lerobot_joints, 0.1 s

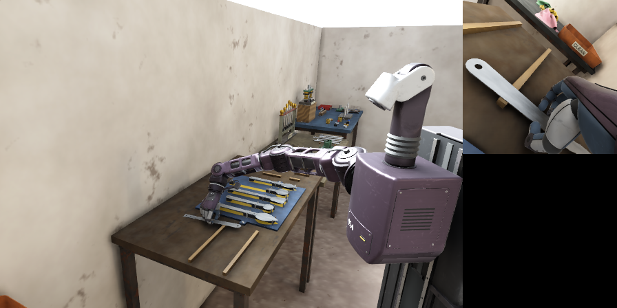R joints 61 67 -80 51 136 -69 -92, 461 -431 825, -3 8 -100, 50 87 6, 11, tips 14 21 91, 15 54 92, 6 37 62, -8 33 56, -18 33 50. Torso joints 642. Base. Camera 474 619 1462, -7 -94 -32, -100 7 1
{"j1.pos": 61.2, "j2.pos": 66.7, "j3.pos": -80.5, "j4.pos": 50.9, "j5.pos": 135.5, "j6.pos": -69.4, "j7.pos": -92.0, "grip.pos": 14, "thumb_x.pos": 14.3, "thumb_y.pos": 21.4, "thumb_z.pos": 90.7, "index_x.pos": 15.1, "index_y.pos": 53.6, "index_z.pos": 91.9, "middle_x.pos": 5.6, "middle_y.pos": 37.0, "middle_z.pos": 62.4, "ring_x.pos": -8.4, "ring_y.pos": 33.4, "ring_z.pos": 55.7, "little_x.pos": -18.3, "little_y.pos": 32.7, "little_z.pos": 49.6, "t1.pos": 642.4, "forward.pos": 0.0, "left.pos": 0.0, "turn_left.pos": 0.0}

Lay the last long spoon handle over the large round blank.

{"j1.pos": 61.3, "j2.pos": 66.9, "j3.pos": -80.4, "j4.pos": 51.0, "j5.pos": 135.4, "j6.pos": -69.6, "j7.pos": -91.9, "grip.pos": 9, "thumb_x.pos": 14.3, "thumb_y.pos": 24.7, "thumb_z.pos": 89.2, "index_x.pos": 15.0, "index_y.pos": 50.5, "index_z.pos": 90.4, "middle_x.pos": 5.6, "middle_y.pos": 36.9, "middle_z.pos": 59.5, "ring_x.pos": -8.4, "ring_y.pos": 33.4, "ring_z.pos": 53.7, "little_x.pos": -17.3, "little_y.pos": 32.7, "little_z.pos": 47.7, "t1.pos": 642.4, "forward.pos": 0.0, "left.pos": 0.0, "turn_left.pos": 0.0}
